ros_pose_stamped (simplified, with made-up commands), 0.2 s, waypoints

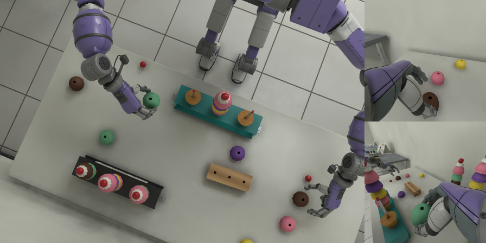R 510 -179 967, -33 46 -82, 81 59 0, 50, tips 16 14 125, 24 79 125, 6 79 125, -10 43 55. L 607 466 813, 28 -50 -82, -87 -50 0, 65, tips 15 -7 125, 24 -87 125, 6 -88 125, -10 -40 66. Base. Camera 695 16 2256, -12 -5 -99, -37 93 0
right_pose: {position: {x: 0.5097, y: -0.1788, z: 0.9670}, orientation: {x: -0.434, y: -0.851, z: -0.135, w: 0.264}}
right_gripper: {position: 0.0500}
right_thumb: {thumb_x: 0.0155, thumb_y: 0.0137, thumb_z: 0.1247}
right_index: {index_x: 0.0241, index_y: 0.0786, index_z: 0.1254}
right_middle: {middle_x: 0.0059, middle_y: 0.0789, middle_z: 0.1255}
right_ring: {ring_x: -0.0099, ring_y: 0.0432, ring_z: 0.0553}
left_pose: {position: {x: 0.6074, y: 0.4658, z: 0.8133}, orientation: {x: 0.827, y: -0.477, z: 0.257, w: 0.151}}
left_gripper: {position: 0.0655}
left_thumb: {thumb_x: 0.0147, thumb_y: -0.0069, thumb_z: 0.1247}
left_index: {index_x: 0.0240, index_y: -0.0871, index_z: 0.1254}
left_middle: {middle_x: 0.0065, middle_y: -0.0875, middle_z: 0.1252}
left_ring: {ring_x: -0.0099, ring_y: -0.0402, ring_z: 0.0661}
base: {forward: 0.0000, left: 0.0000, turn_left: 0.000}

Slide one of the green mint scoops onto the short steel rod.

right_pose: {position: {x: 0.4925, y: -0.1398, z: 0.9860}, orientation: {x: -0.361, y: -0.883, z: -0.115, w: 0.278}}
right_gripper: {position: 0.0355}
right_thumb: {thumb_x: 0.0165, thumb_y: 0.0265, thumb_z: 0.1235}
right_index: {index_x: 0.0229, index_y: 0.0725, index_z: 0.1253}
right_middle: {middle_x: 0.0059, middle_y: 0.0728, middle_z: 0.1243}
right_ring: {ring_x: -0.0099, ring_y: 0.0433, ring_z: 0.0552}
left_pose: {position: {x: 0.6073, y: 0.4659, z: 0.8131}, orientation: {x: 0.827, y: -0.477, z: 0.257, w: 0.152}}
left_gripper: {position: 0.0657}
left_thumb: {thumb_x: 0.0147, thumb_y: -0.0067, thumb_z: 0.1247}
left_index: {index_x: 0.0240, index_y: -0.0872, index_z: 0.1254}
left_middle: {middle_x: 0.0065, middle_y: -0.0877, middle_z: 0.1252}
left_ring: {ring_x: -0.0100, ring_y: -0.0403, ring_z: 0.0656}
base: {forward: 0.0001, left: 0.0001, turn_left: 0.000}
